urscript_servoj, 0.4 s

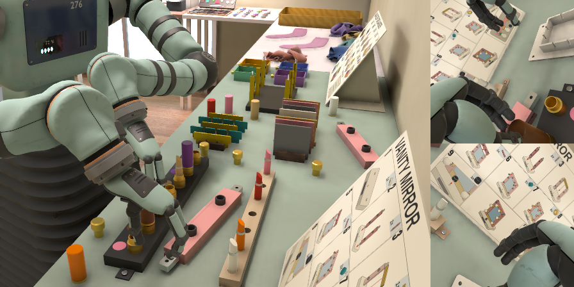R joints 48 59 -34 103 73 -81 58, 572 -261 136, 0 0 -100, 99 17 0, 40, tips 13 13 105, 20 65 105, 5 65 106. L joints 69 6 -62 95 63 -119 114, 440 -133 116, 0 0 -100, -98 20 0, 13, tips 13 -27 105, 20 -53 105, 5 -52 105. Torso joints 222. Base. Camera 889 -613 513, -48 76 -43, 84 54 1
servoj([0.8449, 1.0334, -0.6012, 1.7902, 1.2768, -1.4198, 1.0189]) # right
rq_move(129) # right
set_thumb([0.013, 0.013, 0.105]) # right
set_index([0.020, 0.065, 0.105]) # right
set_middle([0.005, 0.065, 0.106]) # right
servoj([1.2126, 0.0975, -1.0854, 1.6557, 1.0916, -2.0843, 1.9971]) # left
rq_move(213) # left
set_thumb([0.013, -0.027, 0.105]) # left
set_index([0.020, -0.053, 0.105]) # left
set_middle([0.005, -0.052, 0.105]) # left
set_torso([0.222])
set_base([0.000, 0.000, 0.0000])

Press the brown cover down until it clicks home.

servoj([1.2085, 0.0965, -1.0911, 1.6517, 1.0818, -2.0746, 1.9940]) # left
rq_move(241) # left
set_thumb([0.013, -0.032, 0.105]) # left
set_index([0.020, -0.048, 0.106]) # left
set_middle([0.005, -0.047, 0.105]) # left
set_base([0.000, 0.000, 0.0003])
